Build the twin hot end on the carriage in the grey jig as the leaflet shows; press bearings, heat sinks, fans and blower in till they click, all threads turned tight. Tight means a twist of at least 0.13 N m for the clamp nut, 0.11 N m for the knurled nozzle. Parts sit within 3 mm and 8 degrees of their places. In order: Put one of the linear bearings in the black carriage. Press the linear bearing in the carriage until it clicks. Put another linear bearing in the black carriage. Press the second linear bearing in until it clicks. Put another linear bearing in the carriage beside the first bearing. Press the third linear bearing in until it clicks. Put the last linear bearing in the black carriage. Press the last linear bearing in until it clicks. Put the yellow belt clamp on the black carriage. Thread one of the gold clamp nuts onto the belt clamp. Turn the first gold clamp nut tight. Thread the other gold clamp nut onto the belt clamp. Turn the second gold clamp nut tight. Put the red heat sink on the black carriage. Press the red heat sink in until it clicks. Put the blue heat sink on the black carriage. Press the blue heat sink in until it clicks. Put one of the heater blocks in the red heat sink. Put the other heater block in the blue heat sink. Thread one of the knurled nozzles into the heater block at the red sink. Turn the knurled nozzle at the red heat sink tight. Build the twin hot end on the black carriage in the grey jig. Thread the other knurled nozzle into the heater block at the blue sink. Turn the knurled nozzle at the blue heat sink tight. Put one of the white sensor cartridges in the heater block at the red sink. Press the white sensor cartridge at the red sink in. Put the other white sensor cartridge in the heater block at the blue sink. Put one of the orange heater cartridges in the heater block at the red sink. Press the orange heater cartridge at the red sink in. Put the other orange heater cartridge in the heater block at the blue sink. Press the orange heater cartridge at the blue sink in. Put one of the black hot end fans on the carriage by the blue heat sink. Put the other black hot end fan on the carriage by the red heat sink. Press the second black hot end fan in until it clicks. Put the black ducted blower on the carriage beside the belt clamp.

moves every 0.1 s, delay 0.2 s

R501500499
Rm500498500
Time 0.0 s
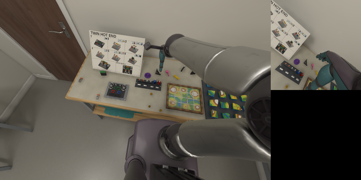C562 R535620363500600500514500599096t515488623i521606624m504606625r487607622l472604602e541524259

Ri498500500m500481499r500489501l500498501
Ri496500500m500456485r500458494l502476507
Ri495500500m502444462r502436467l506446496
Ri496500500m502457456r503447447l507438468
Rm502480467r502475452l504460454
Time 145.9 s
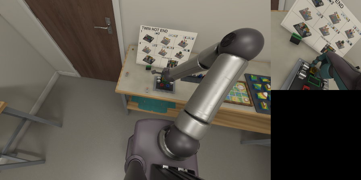C562 R556690377502600505525495597000t502536625i528557627m507544574r491541566l479540560e576562317

Ri497496499
Rt507503499i496496498
Rt508503499
Rt509503499i495496498
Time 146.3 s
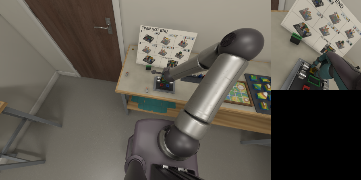C562 R556690377502600505525495597000t505537625i525555627m507544574r491541566l479540560e576562317

Rt510504499i495496498
Rt509505499i495495498
Rt508506498
Rt507507498
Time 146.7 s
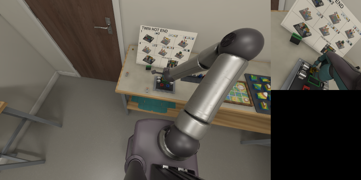C562 R556690377502600505525495597003t509534625i519559627m507544574r491541566l479540560e576562317

Rt504504499i500496499
Rt502499500i499501500
Rt501495500i499505500
hold
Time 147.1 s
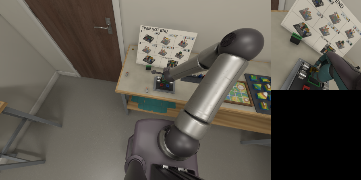C562 R556690377502600505525495597004t514532625i516560627m507544574r491541566l479540560e576562317

hold
Rt499499500i500501500
Ri501500500
Rt501500500i500500499
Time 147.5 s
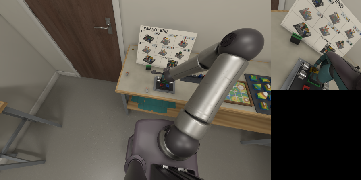C562 R556690377502600505525495597012t515528625i515564627m507544574r491541566l479540560e576562317

Rt500500499i500501499
Rt500501499m499500501r499499500
hold
R500499499500496501500e509503497
R500499499500488501500
R501500499500482500500
